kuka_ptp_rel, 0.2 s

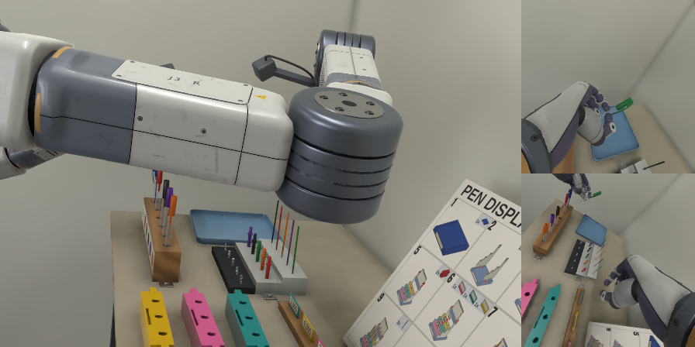R joints 84 36 -75 95 87 -65 0, 577 -55 1003, 0 0 -100, 52 86 0, 3, tips 15 34 124, 16 60 125, 6 44 74, -10 40 66, -21 39 60. L joints 13 38 -15 125 -8 -81 119, 583 327 958, 82 -21 -54, -28 -96 -4, 0, tips 18 -36 106, 19 -56 108, 7 -45 63, -10 -43 56, -22 -42 51. Torso joints 659. Camera 12 -866 1245, 50 84 -23, 87 -48 13

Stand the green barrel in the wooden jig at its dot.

R: PTP_REL {A1 0.02, A2 0.01, A3 0.00, A4 0.06, A5 -0.02, A6 -0.01, A7 0.06}
R: GRIP(3.3)
L: PTP_REL {A1 -6.99, A2 -1.52, A3 0.69, A4 4.97, A5 -8.59, A6 4.51, A7 7.36}
